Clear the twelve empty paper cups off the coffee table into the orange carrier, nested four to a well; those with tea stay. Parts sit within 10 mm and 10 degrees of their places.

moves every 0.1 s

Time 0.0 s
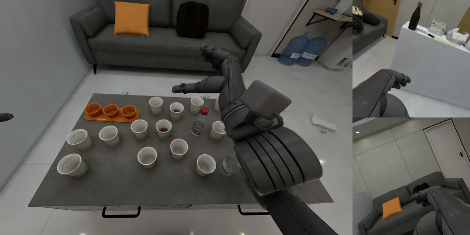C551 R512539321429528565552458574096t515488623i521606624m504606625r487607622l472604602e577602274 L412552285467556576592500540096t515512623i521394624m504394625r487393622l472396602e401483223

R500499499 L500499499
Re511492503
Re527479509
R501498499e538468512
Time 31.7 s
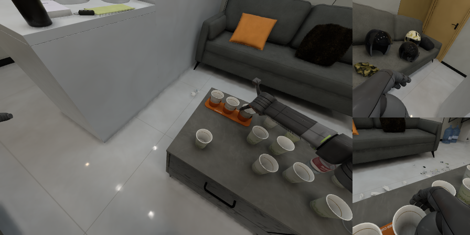C551 R611622376490586550598500520078t514500625i521593626m504593626r488594622l472595607e616566272 L412552285467556576592500540096t515512623i521394624m504394625r487393622l472396602e401483222

R500473484500503500500t501497500i500503500m500503500r500503499l501501500
R501477469500507500500t501496500i500504500m500504500r500504500l500503499
R501484455500511500500r500503500e520490479
R501492447500514500500t500499500l500502499e519492478
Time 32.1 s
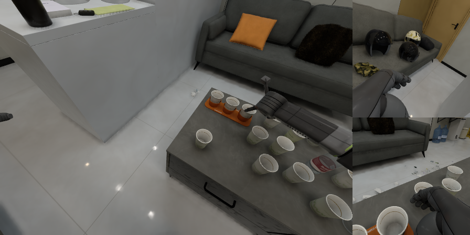C551 R612614365494586551599500511085t515496625i521597626m504597626r488598622l472597606e622562266 L412552285467556576592500540096t515512623i521394624m504394625r487393622l472396602e401483222

R501496446500515500500e516495480
R500500451500513500500e512497483
R500502458500511500500
R500505468499508500500
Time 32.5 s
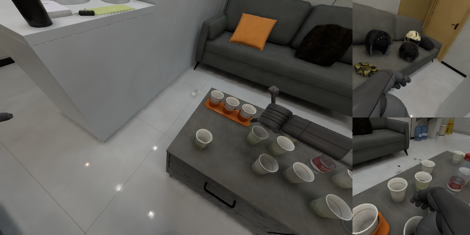C551 R612613344505585552600500491086t515496625i521597626m504597626r488598622l473596606e628560258 L412552285467556576592500540096t515512623i521394624m504394625r487393622l472396602e401483222

R500508477499505500500
R500506487
hold
hold
hold
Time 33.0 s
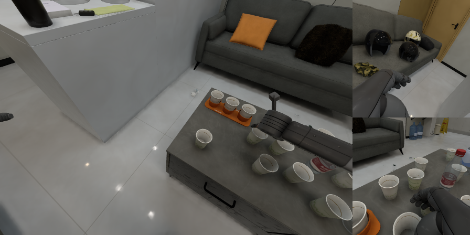C551 R613616339506586551599500488086t515496625i521597626m504597626r488598622l473596606e630560256 L412552285467556576592500540096t515512623i521394624m504394625r487393622l472396602e401483222

R500505499
R500512499
R500519499
R500521499t500502500i500498500m500498500r500498500l500497501
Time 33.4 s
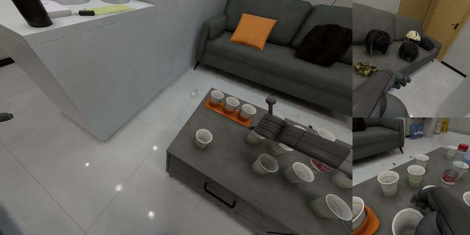C551 R613622339506586551599500489086t515496625i521597626m504597626r488598622l473596607e629562256 L412552285467556576592500540096t515512623i521394624m504394625r487393622l472396602e401483222

R500519499t500508500i500492500m500492500r500492500l500492503
R500515499t500511500i500489500m500489500r500489500l500491502
R500508499t500511500i500489500m500488500r500489500l499495501
R499502499t500502500i500499500m500499500r500495500l499500499
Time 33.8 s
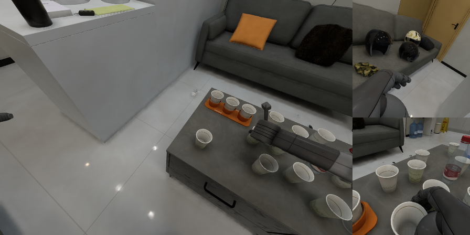C551 R613628339506586551599500488063t515507625i521585626m504585626r488586622l473583611e628564257 L412552285467556576592500540096t515512623i521394624m504394625r487393622l472396602e401483222

Rt500502500i500499500m500500499r500496500l499501498
Rt500503500m500500499r500496500l499500498
Ri500498500m500498500r500498500l499501498
Rr500498500l500500499
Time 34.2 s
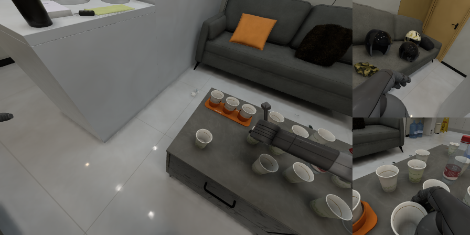C551 R613628339506586551599500489062t515508625i521586626m504586625r488582622l472584609e628564257 L412552285467556576592500540096t515512623i521394624m504394625r487393622l472396602e401483222

Ri500498500r500498500l500499500
R500493500
R499485500m500498500
R497474504500499500500t500503500
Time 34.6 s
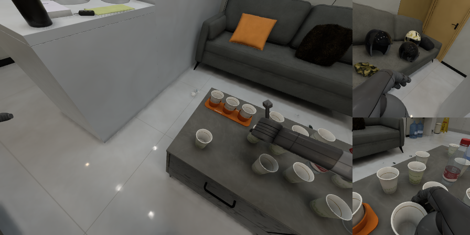C551 R612624339506586551599500489062t515508625i521585626m504585625r488580622l472582609e628563256 L412552285467556576592500540096t515512623i521394624m504394625r487393622l472396602e401483222

R493465510500497500500r500499500e499489506
R487461520500495500500
R481461530500492500500
R475466539500489500500
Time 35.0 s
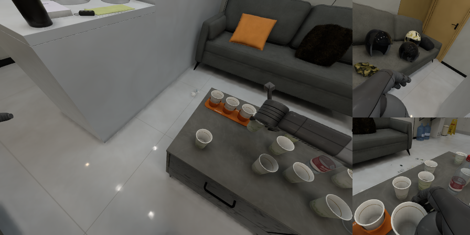C551 R608611347502586551600500496061t516509625i521585626m504585625r488580622l472582609e627560261 L412552285467556576592500540096t515512623i521394624m504394625r487393622l472396602e401483223

R473472543500486500500
R471478545501483500500e480498526
R470482547501481500500e479497525
R470486548501480500500e477498526
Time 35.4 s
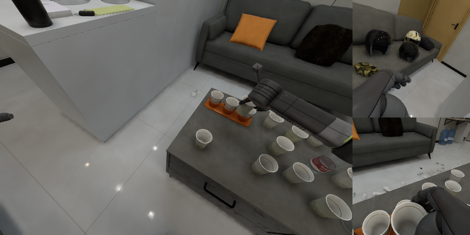C551 R594601368489586550598500522061t516509625i521585626m504585625r488580622l472582609e619559271 L412552285467556576592500540096t515512623i521394624m504394625r487393622l472396602e401483222

R470489548500480500500e474499526
R470492548500481500500e471500527
R469493549501481500500e466499527
R471497547501483500500e463500527
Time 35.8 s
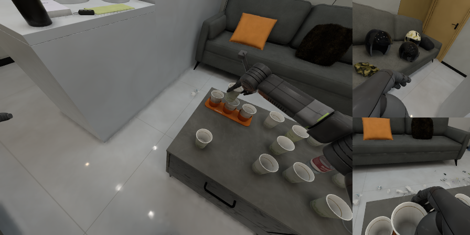C551 R581599388476586544588501547060t516509625i521585626m504585625r488580622l472582609e608558281 L412552285467556576592500540096t515512623i521394624m504394625r487393622l472396602e401483222

R473497543501486500500e459499526
R478501535501491500500i500498500m500498500l500499500e461501522
R483503526501494500500r500499500e466501517
R489505515501497500500e475502511
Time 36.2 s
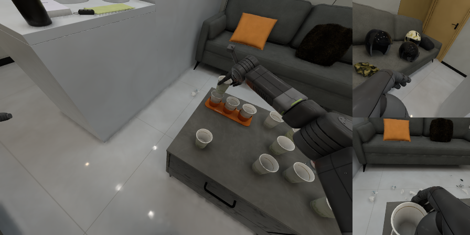C551 R573599400470586541582501558060t516509625i521584626m504584626r488579622l472581609e593558290 L412552285467556576592500540096t515512623i521394624m504394625r487393622l472396602e401483222

R495502506501499500500t499503500l500499500
hold
hold
hold
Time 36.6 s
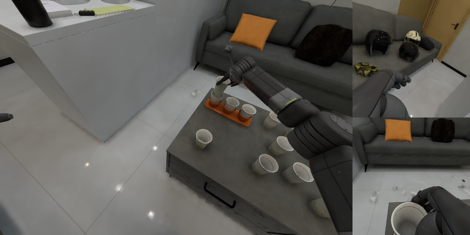C551 R572600402470586542581500558059t515510625i521584626m504584626r488579622l472581609e590558291 L412552285467556576592500540096t515512623i521394624m504394625r487393622l472396602e401483222

hold
hold
R500504498
R499511498
R499519498t501503500i500498500r500499500
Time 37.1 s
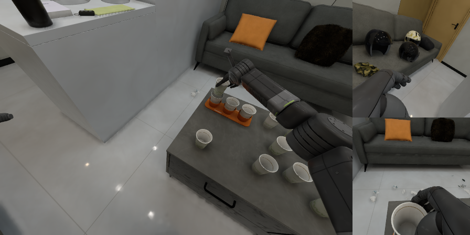C551 R572603402470586542581500558059t515510625i521584626m504584626r488579622l472581609e590559291 L412552285467556576592500540096t515512623i521394624m504394625r487393622l472396602e401483222

R499522498
R500522498
R500520499
R500517499
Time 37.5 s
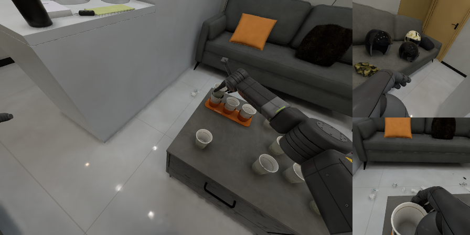C551 R572613402470586542581500558059t515510625i521583626m504584626r488578622l472581609e588564291 L412552285467556576592500540096t515512623i521394624m504394625r487393622l472396602e401483222

R499512499t500502500
R500507498t500501500i500499500
R500503499t500499500i500501500m500501500r500501500l500501500
Rt500498500i500502500m500502500r500502500l500502500
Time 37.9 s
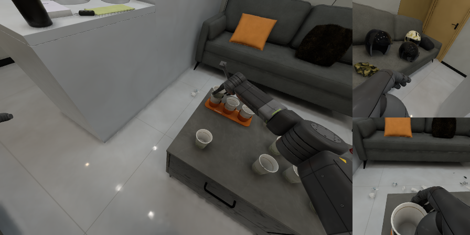C551 R572616402470586542581500558059t515510625i521584626m504584626r488578622l472581609e587566291 L412552285467556576592500540096t515512623i521394624m504394625r487393622l472396602e401483222

Rt500498500i500503500m500503500r500503500l500503500
Rt500497500i500503500m500503500r500503500l500503500
Rt500494500i500506500m500505500r500508500l500507500
Rt500493500i500507500m500507500r500513500l501509499
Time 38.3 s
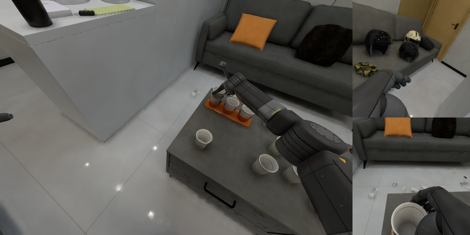C551 R572616402470586542581500558070t515505625i521589626m504589626r488585622l472588609e587566291 L412552285467556576592500540096t515512623i521394624m504394625r487393622l472396602e401483222

Rm500505500l501506499
Rl500505498
R500498498
hold
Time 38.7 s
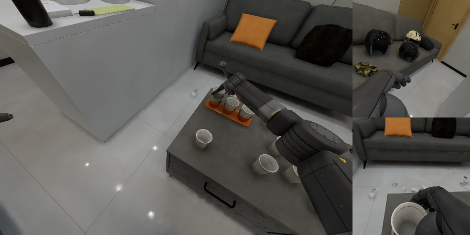C551 R572616402470586542581500558077t515501625i521593626m504593626r488594622l473593608e587566291 L412552285467556576592500540096t515512623i521394624m504394625r487393622l472396602e401483222

R501499498
hold
hold
hold
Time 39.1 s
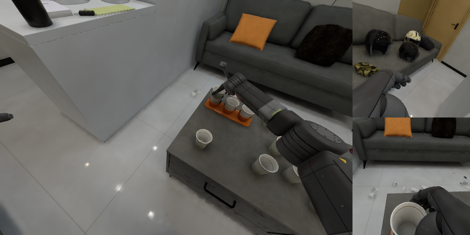C551 R572616402470586542581500558077t515501625i521593626m504593626r488594622l473592608e587566291 L412552285467556576592500540096t515512623i521394624m504394625r487393622l472396602e401483222

R500489499
R501481498
R510476494500502500500
R522479487500505500500t500496500i500504500m500504500r500504500l499505498e521490494
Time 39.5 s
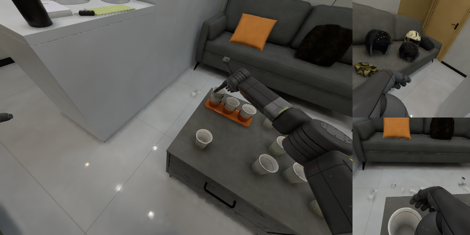C551 R575610401471586542582500557078t515500625i521593626m504593626r488594622l473593608e590564290 L412552285467556576592500540096t515512623i521394624m504394625r487393622l472396602e401483222

R536486481500510500500l499506498
R545493476500514500500
R548498475500517500500l500502499
R548500475500519500500
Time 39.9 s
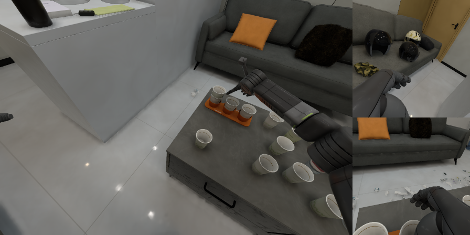C551 R593608392480586548592500539085t515497625i521597626m504597626r488597622l472598606e603562284 L412552285467556576592500540096t515512623i521394624m504394625r487393622l472396602e401483222

R546501476500519500500
R544502476500519500500e515498490
R543503477500520500500
R542503478500520500500
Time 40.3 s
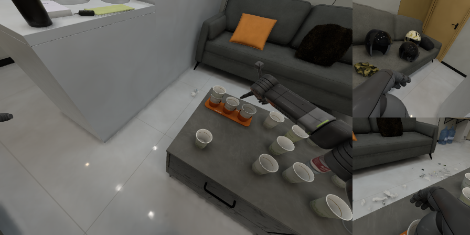C551 R609609384492585551599500515085t515496625i521597626m504597626r488597622l472598606e610562279 L412552285467556576592500540096t515512623i521394624m504394625r487393622l472396602e401483222

R543504477499520500500
R544504477499519499500
R547504477500519499500
R546505476500518500500
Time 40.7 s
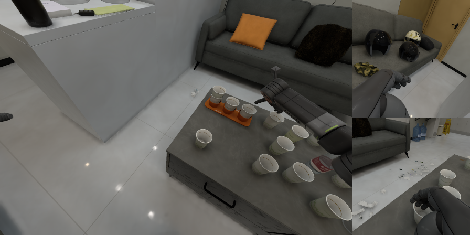C551 R631612374508586551599500485085t515496625i521597626m504597626r488597622l472598606e613563275 L412552285467556576592500540096t515512623i521394624m504394625r487393622l472396602e401483222

R543507477500515500500e506499494
R539506480500512500500e506499495
R529507485500508500500e503501497
R520507489500505500500
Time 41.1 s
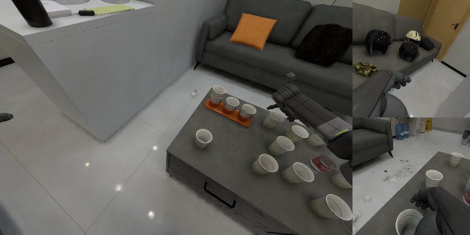C551 R646615367515586549595500470085t515497625i521597626m504597626r488597622l472598606e616563272 L412552285467556576592500540096t515512623i521394624m504394625r487393622l472396602e401483222

R510503494
R504500497500501499500
hold
hold
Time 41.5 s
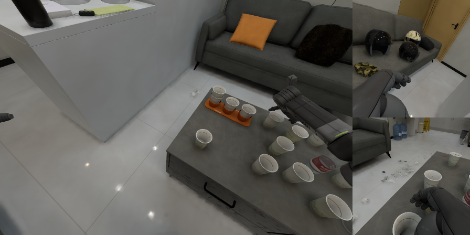C551 R648616366517586549595500468085t515497625i521597626m504597626r488597622l472598606e617563272 L412552285467556576592500540096t515512623i521394624m504394625r487393622l472396602e401483222

hold
hold
hold
R498498500
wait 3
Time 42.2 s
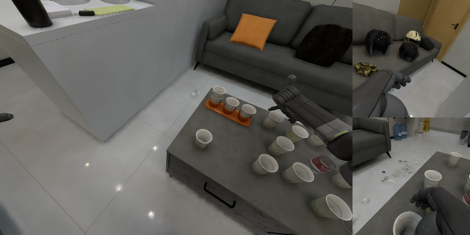C551 R647616366517586549595500468085t515497625i521597626m504597626r488597622l472598606e616563272 L412552285467556576592500540096t515512623i521394624m504394625r487393622l472396602e401483222

R499505498500500501500
R500512498
R500519498
R500520499t500502500i500498500m500498500r500498500
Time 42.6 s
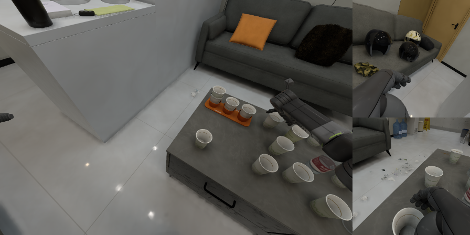C551 R647622366516586549595500468085t515497625i521597626m504597626r488597622l472598606e616565273 L412552285467556576592500540096t515512623i521394624m504394625r487393622l472396602e401483222

R500519498t500508500i500493500m500492500r500493500l500496502
R499514499t500511500i500489500m500488500r500489500l500493503
R499507499t500511500i500489500m500488500r500489500l501492503
Rt500501500i500501500m500500499r500495500l501493502
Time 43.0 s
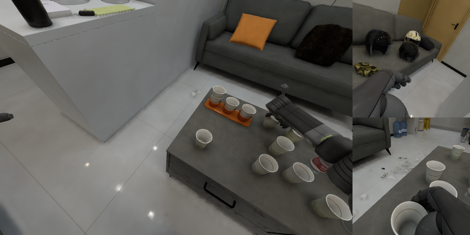C551 R647628366516586549595500468062t515508625i521585626m504584626r488586622l472590609e614568273 L412552285467556576592500540096t515512623i521394624m504394625r487393622l472396602e401483222

Rt500502500i499500500m500500499r500496500l500493501
Rt500502500i500499500
hold
Rt499500500i500500499m500498501
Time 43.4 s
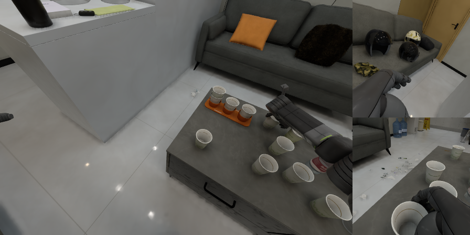C551 R647628366516586549595500468062t515508625i521586626m504586625r488583622l472584609e614568273 L412552285467556576592500540096t515512623i521394624m504394625r487393622l472396602e401483222

Rt500499500i500501500m500500501
R499493499t500502500i500499500r500498500l500499500
R499485499t500503500m500499500r500500499l500501500
R497473501l500501500
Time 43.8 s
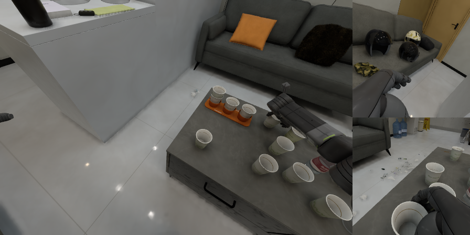C551 R647624366516586549595500468062t515509625i521586626m504585626r488582621l472585609e614567273 L412552285467556576592500540096t515512623i521394624m504394625r487393622l472396602e401483222

R492462503500499500500r500499500l500498500
R483456506500497500500e504483502
R472454510500494500500r500498500e501482505
R462459515500491500500i500498500
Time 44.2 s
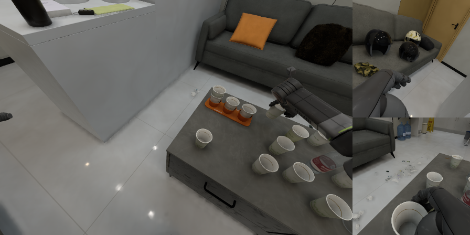C551 R641609368514586549596500472061t515509625i521586625m504585626r488581622l472582609e617560273 L412551285467556576592500540096t515512623i521394624m504394625r487393622l472396602e401483222

R454467518500488500500t500502500
R450476520501485500500
R448483521501483500500t500503500m500499500
R446489522500482500500e485497513
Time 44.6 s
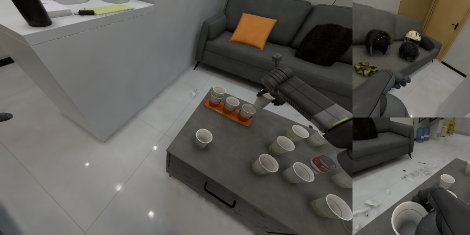C551 R621599376504586551600500491061t515509625i521585625m504585626r488580621l472582609e613558277 L412552285467556576592500540096t515512623i521394624m504394625r487393622l472396602e401483222

R445493522500482500500r500499500
R447496521501484500500m500498500
R453500519501487500500
R462503516500490500500i500498500l500499500
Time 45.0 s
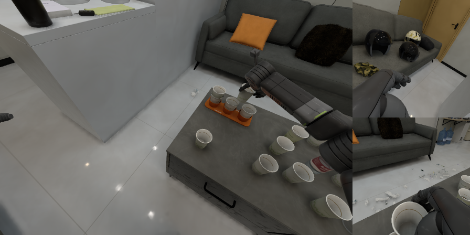C551 R598598386492586551599500516060t515510625i521585625m504584626r488580621l472582609e606559282 L412552285467556576592500540096t515512623i521394624m504394625r487393622l472396602e401483222

R472505511500494500500
R482505506500497500500
hold
hold
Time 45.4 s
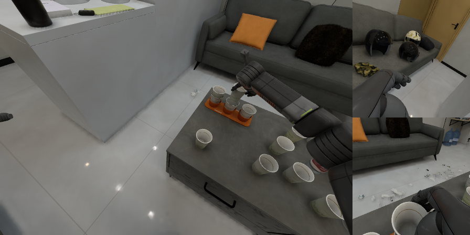C551 R591600389490586550598500520059t515510625i521585625m504584626r488580621l472581609e601560285 L412552285467556576592500540096t515512623i521394624m504394625r487393622l472396602e401483222

hold
hold
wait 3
R501499499
hold
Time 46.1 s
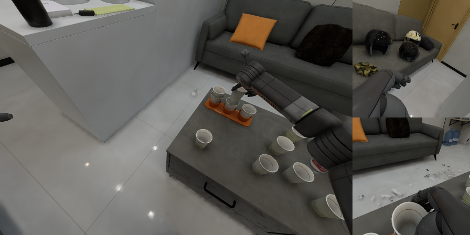C551 R592601389490586550598500520059t515510625i521585625m504584626r488580621l472581609e601560285 L412552285467556576592500540096t515512623i521394624m504394625r487393622l472396602e401483222

hold
hold
R499504500
R498511500t500503500r500499500
R497518500e495506502
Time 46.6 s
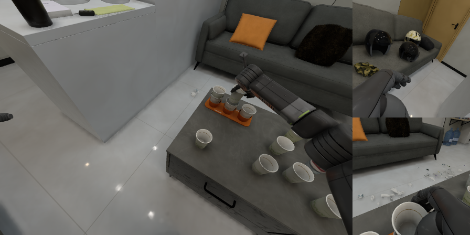C551 R592603389490586550598500520059t515510625i521585625m504584626r488579621l472581609e601561285 L412552285467556576592500540096t515512623i521394624m504394625r487393622l472396602e401483222

R498521500501500500500i500498500l500499500e495507502
R499521500m500498500
R499519499
R499516499
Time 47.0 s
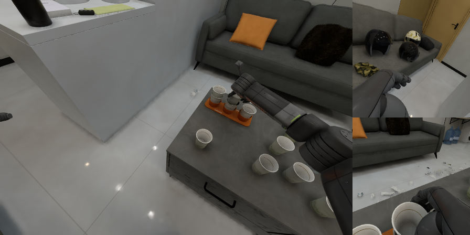C551 R591612389490586551598500520058t515511625i521584625m504583626r488579621l472580609e599564285 L412551285467556576592500540096t515512623i521394624m504394625r487393622l472396602e401483222

R500512499i500499500
R501507499t500501500m500499500
R500503499t500499500i500501500m500501500r500501500l500501500
Rt500498500i500502500m500502500r500502500l500502500
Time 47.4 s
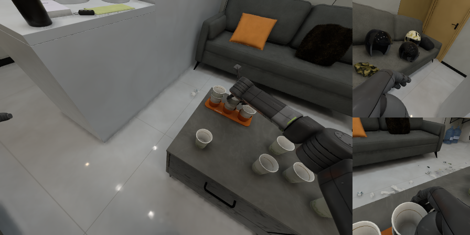C551 R591616389490585551598500520059t515510625i521584625m504583626r488579621l472581609e599566285 L412552285467556576592500540096t515512623i521394624m504394625r487393622l472396602e401483222

Rt500498500i500503500m500503500r500503500l500503500
Rt500497500i500503500m500503500r500503500l500503500
Rt500494500i500506500m500506500r500508500l500508499
Rt500492500i500506500m500507500r500512500l500511498
